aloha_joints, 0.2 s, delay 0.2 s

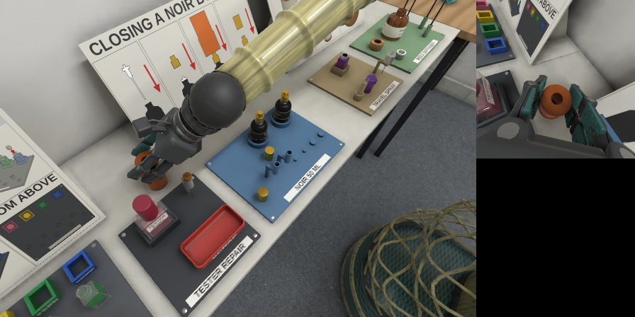R joints 105 -9 71 74 73 42 57, 817 454 67, 52 47 -71, 67 -74 0, 43. Torso joints 483. Base. Camera 478 563 524, 35 -43 -83, -79 -62 -2
[1.839, -0.162, 1.241, 1.287, 1.282, 0.733, 0.993, 0.38, 0.483, 0.000, 0.000, 0.000]

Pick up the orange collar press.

[1.867, -0.153, 1.263, 1.291, 1.318, 0.752, 0.967, 0.29, 0.483, 0.000, 0.000, 0.000]
